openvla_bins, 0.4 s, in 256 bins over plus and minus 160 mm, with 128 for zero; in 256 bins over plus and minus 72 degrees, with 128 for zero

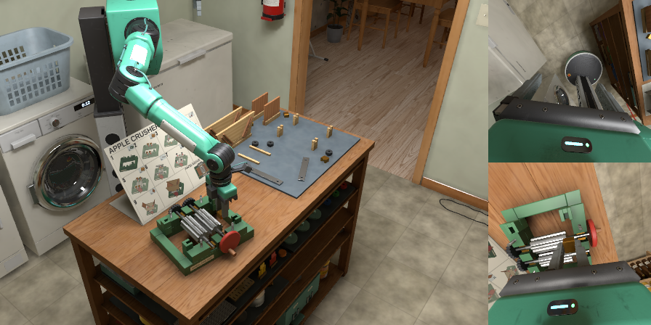R -70 156 1508, 1 81 58, 59 47 -66, 22. L -229 -748 2290, 0 82 58, 22 56 -80, 110. Base. Camera 1138, 0 -82 -58

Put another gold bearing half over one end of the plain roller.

105 159 94 128 124 125 27 128 128 128 128 128 128 255 128 128 128
